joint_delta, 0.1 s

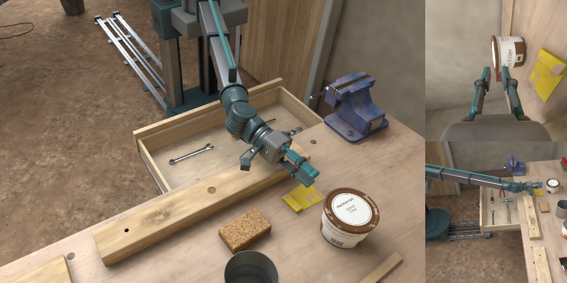R joints 22 89 250 271 76 -35 12, 1177 -324 260, 97 21 -15, -15 -2 -99, 22. Torso joints 535. Camera 1509 -768 879, -62 35 -70, 50 87 -1

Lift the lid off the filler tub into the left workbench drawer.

R492497509509502508498500
